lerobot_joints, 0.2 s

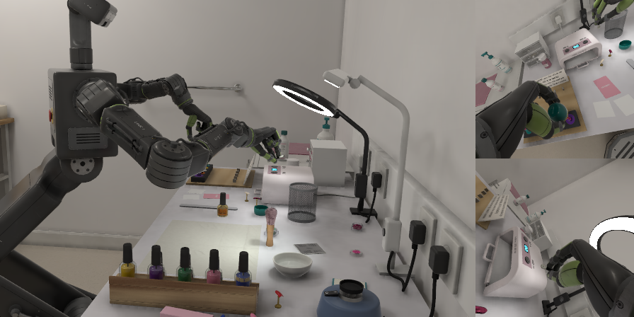R joints 38 65 -43 119 27 -33 21, 552 -239 154, 67 -2 -74, 60 60 53, 2, tips 15 38 125, 24 54 125, 6 56 125, -10 43 56, -22 42 51. L joints 83 47 -77 126 65 -76 66, 424 86 150, -11 -14 -98, -95 29 7, 34, tips 14 -21 124, 24 -69 126, 7 -70 125, -10 -43 56, -22 -42 51. Torso joints 315. Base. Camera -149 -1512 455, 40 89 -21, 91 -41 3
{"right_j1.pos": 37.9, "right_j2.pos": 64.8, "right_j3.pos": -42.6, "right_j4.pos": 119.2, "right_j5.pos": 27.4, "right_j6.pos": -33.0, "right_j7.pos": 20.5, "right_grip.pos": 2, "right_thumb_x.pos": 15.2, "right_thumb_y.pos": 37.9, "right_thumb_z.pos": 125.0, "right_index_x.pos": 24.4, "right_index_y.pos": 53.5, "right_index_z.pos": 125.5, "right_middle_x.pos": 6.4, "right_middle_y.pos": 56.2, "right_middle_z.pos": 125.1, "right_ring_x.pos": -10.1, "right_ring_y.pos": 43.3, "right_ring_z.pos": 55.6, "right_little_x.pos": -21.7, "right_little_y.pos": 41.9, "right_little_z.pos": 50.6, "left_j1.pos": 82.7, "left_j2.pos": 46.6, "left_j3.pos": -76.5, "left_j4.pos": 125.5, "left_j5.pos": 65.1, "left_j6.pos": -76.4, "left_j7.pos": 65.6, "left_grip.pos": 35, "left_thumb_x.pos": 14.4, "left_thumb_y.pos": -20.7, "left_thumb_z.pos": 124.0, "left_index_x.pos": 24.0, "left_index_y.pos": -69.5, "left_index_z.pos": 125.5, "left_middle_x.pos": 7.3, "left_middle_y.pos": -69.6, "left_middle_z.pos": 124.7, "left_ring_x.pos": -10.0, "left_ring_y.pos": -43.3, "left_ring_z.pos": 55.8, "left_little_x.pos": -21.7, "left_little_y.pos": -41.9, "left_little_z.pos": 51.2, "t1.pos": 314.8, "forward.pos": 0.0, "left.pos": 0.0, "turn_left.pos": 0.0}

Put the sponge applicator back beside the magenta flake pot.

{"right_j1.pos": 33.7, "right_j2.pos": 65.0, "right_j3.pos": -37.2, "right_j4.pos": 117.6, "right_j5.pos": 23.7, "right_j6.pos": -35.5, "right_j7.pos": 28.4, "right_grip.pos": 0, "right_thumb_x.pos": 17.9, "right_thumb_y.pos": 53.9, "right_thumb_z.pos": 119.6, "right_index_x.pos": 21.7, "right_index_y.pos": 44.6, "right_index_z.pos": 121.9, "right_middle_x.pos": 5.5, "right_middle_y.pos": 50.5, "right_middle_z.pos": 122.5, "right_ring_x.pos": -10.4, "right_ring_y.pos": 42.7, "right_ring_z.pos": 55.8, "right_little_x.pos": -21.3, "right_little_y.pos": 41.9, "right_little_z.pos": 50.6, "left_j1.pos": 82.6, "left_j2.pos": 45.8, "left_j3.pos": -74.0, "left_j4.pos": 120.6, "left_j5.pos": 72.7, "left_j6.pos": -76.2, "left_j7.pos": 67.0, "left_grip.pos": 20, "left_thumb_x.pos": 17.2, "left_thumb_y.pos": -52.0, "left_thumb_z.pos": 114.0, "left_index_x.pos": 22.6, "left_index_y.pos": -55.7, "left_index_z.pos": 121.9, "left_middle_x.pos": 6.0, "left_middle_y.pos": -54.4, "left_middle_z.pos": 119.0, "left_ring_x.pos": -10.4, "left_ring_y.pos": -42.9, "left_ring_z.pos": 55.7, "left_little_x.pos": -21.2, "left_little_y.pos": -41.5, "left_little_z.pos": 51.4, "t1.pos": 314.8, "forward.pos": 0.1, "left.pos": 0.1, "turn_left.pos": 0.0}
